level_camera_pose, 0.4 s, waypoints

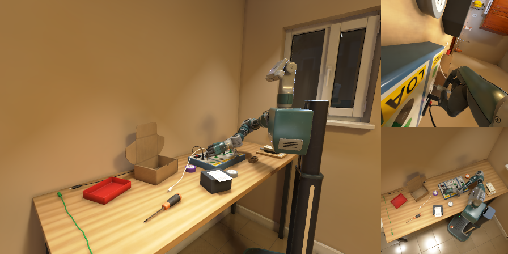R 106 372 1160, -84 41 37, -41 -2 -91, 1, tips 19 36 106, 19 58 107, 6 46 62, -10 43 56, -22 42 51. Base. Camera 453, 0 16 99, 100 -2 0
R526593540416541537459498409001t500500500i500500500m500500500r500500500l500500500 B500500500

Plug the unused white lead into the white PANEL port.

R526595540416541537459498409000t501507496i501492495
